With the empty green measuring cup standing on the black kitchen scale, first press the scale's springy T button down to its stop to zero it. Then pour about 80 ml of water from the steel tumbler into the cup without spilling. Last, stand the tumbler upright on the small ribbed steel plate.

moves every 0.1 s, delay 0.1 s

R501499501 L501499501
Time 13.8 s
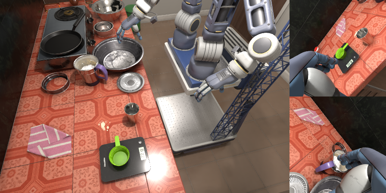C552 R483621431500600500402500479081t513490603i518589604m503590605r489590602e563544490 L559624350500600500598500521081t513510603i518411604m503411605r489410602e581543426

Lt506497501i500497499m500499500
Lt531478501i501492497m500492499r500497499
R501499500 Lt548452489i503480488m500481496r499489496
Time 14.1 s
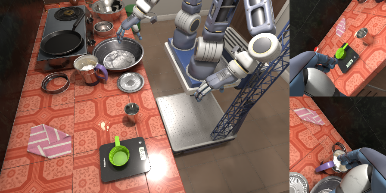C552 R483621431500600500402500479081t513490603i518589604m503590605r489590602e563544490 L559624350500600500598500521081t517508604i518409604m503410605r489410602e581543426

Lt542431472i504474481m500470487r497477488
Lt509426461i504477481m500472483r496475483
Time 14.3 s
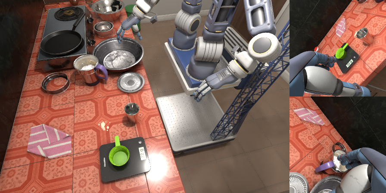C552 R483621431500600500402500479081t513490603i518589604m503590605r489590602e563544490 L559624350500600500598500521069t554479600i519398598m503396603r489402600e581543426

Lt488448470i502486487m500485490
Li501496496m500492493r499493493
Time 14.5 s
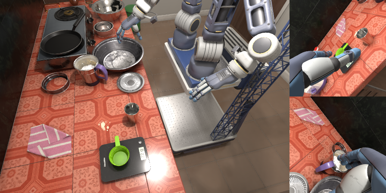C552 R483621431500600500402500479081t513490603i518589604m503590605r489590602e563544490 L559624350500600500598500521045t568441578i521387589m503380594r487388591e581543426

Lt489492496i499500500m500497497
Lt495504505i494520515m500519512r500508507
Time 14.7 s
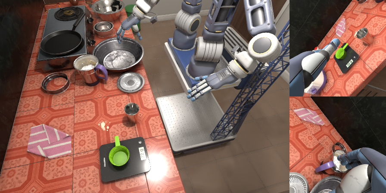C552 R483621431500600500402500479081t513490603i518589604m503590605r489590602e563544490 L559624350500600500598500521026t553417564i522383586m503373588r486381584e581543426

Lt493517510i492548522m500564514r502545517
Lt485529509i494565515m501584484r505577497
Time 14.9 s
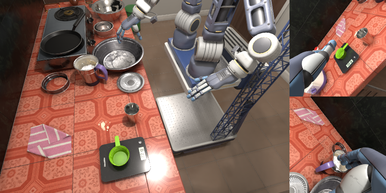C552 R483621431500600500402500479081t513490603i518589604m503590605r489590602e563544490 L559624350500600500598500521021t549416566i520388591m503378592r486383586e581543426

Lt475536500i498551504m502562463r506571464
Lt476532494m501526466r503538457
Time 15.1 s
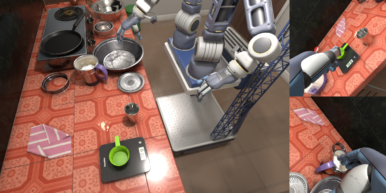C552 R483621431500600500402500479081t513490603i518589604m503590605r489590602e563544490 L559624350500600500598500521000t542431574i514429608m504437600r489429600e581543426

Lt485518494i500505499
Lt492509497i500502499m500502494
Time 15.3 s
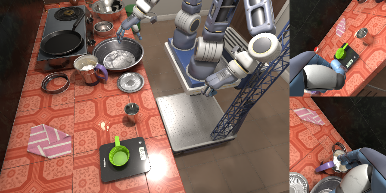C552 R483621431500600500402500479081t513490603i518589604m503590605r489590602e563544490 L559624350500600500598500521000t526453571i514457606m505462570r491466565e581543426

Li500503499m501501495r500500497
R500502498499500500500 L499501498t498502498i500501500
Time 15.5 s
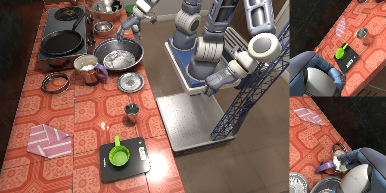C552 R483621431500600500402500479081t513490603i518589604m503590605r489590602e563544490 L559624350500600500598500521000t520461569i514456606m505463566r492467558e581543426

R498505494497499500500 L495503495500501501500i500502500
R496512486494498499500 L488507491499503502500
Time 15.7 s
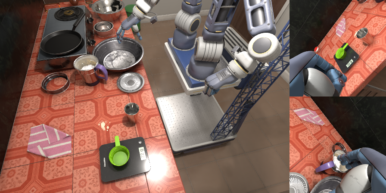C552 R483621430500600500402500479081t513490603i518589604m503590605r489590602e562544490 L558624350500600500598500521000t519462568i514458605m505464563r492467556e581543426

R494520478491497498500 L482512486498505503500
R492527470487497497500 L475517482498506504500
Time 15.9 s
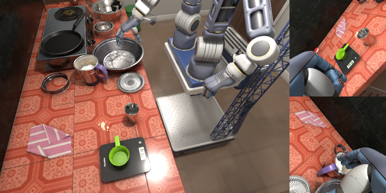C552 R482624427501600496403500478081t513490603i518589604m503590605r489590602e560544489 L556625348499600500598501519000t518463567i514459605m506464562r492467556e580544423

R491532465484496496500 L469522479499507505500
R492535463482496496500 L465526478498507506500
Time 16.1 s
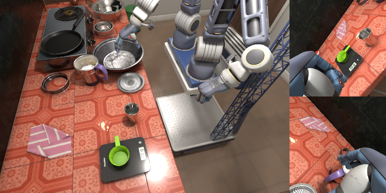C552 R480630421503599487403500475081t513490603i518589604m503590605r489590602e555544485 L551629344496600499599504514000t518463567i514460605m506464562r492467556e579544416

R494535464481497495500 L464528480498506506500
R497534467480498495500 L464530483498506505500
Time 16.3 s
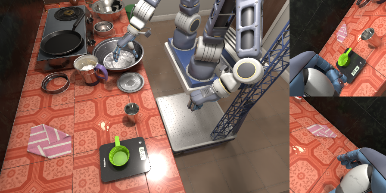C552 R478639410508595471404499472081t513490603i518589604m503590605r489590602e544548477 L540636338491600498599509508000t518463567i514460605m506464562r492467556e575547403

R498532471480499495500 L464532485499505505500
R500530474481499494500 L464533487499504505500
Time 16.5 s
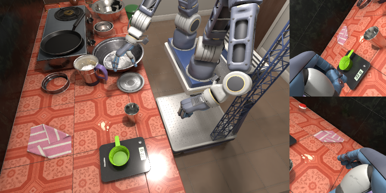C552 R477646403512590458404499471081t513490603i518589604m503590605r489590602e537551471 L532643335487599497599513503000t518463567i514460605m506464562r492467556e571550394

R500529478481500494500 L465534490499504505500
R502528481481501494500 L466536493499504504500
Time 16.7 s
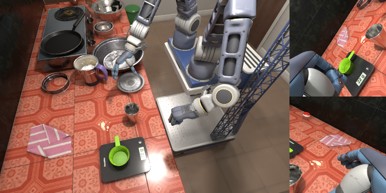C552 R477651398515585449404499471081t513490603i518589604m503590605r489590602e533553469 L526649333485599498599515501000t518463567i514460605m506464562r492467556e570552390

R504527484481501494500 L467537495499503504500
R504525488481502494500 L467538498500502504500
